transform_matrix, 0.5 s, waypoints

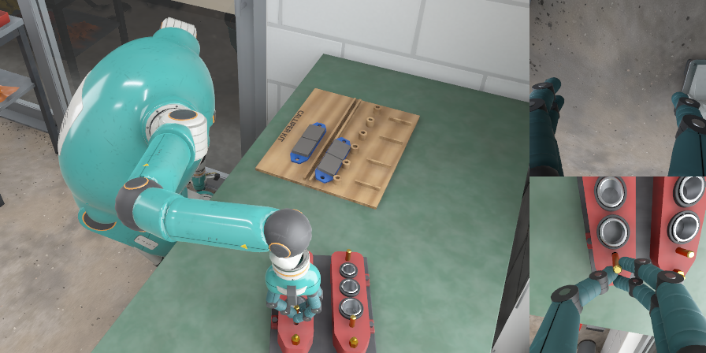R 300 -686 952, 10 7 -99, 98 -16 9, 0, tips 0 -9 145, 12 9 147, -12 1 144. L 85 354 217, 0 0 -100, 0 -100 0, 126, tips 0 75 145, 12 -74 147, -12 -74 147. Base. Camera 191 -1252 1812, 7 73 -68, 100 -10 0
right matrix: 0.150 0.983 0.102 0.300 0.985 -0.157 0.070 -0.686 0.085 0.090 -0.992 0.952; gripper: 0.000; thumb: 0.000 -0.009 0.145; index: 0.012 0.009 0.147; middle: -0.012 0.001 0.144
left matrix: 1.000 -0.001 -0.002 0.085 -0.001 -1.000 0.005 0.354 -0.002 -0.005 -1.000 0.217; gripper: 0.126; thumb: 0.000 0.075 0.145; index: 0.012 -0.074 0.147; middle: -0.012 -0.074 0.147
base: 0.000 0.000 0.000

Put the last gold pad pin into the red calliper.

right matrix: 0.151 0.984 0.098 0.300 0.986 -0.157 0.057 -0.686 0.071 0.088 -0.994 0.940; thumb: 0.000 0.000 0.142; index: 0.012 -0.005 0.141; middle: -0.012 0.000 0.143
left matrix: 1.000 0.001 0.001 0.085 0.001 -1.000 0.000 0.354 0.001 0.000 -1.000 0.217
